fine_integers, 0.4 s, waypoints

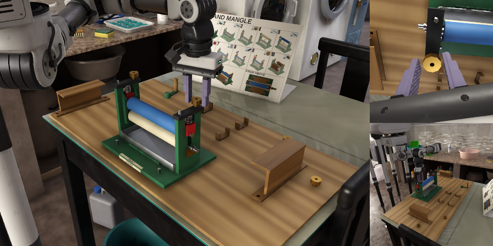R 580 -152 220, 0 0 -100, -32 95 -1, 36. Base. Camera 5 -724 609, 59 64 -49, 73 -68 0
57994,-15175,21992,-5064,30969,-71,3567,0,0,0

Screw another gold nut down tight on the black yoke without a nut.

58007,-15061,21992,-19061,24989,-118,3567,3,1,1
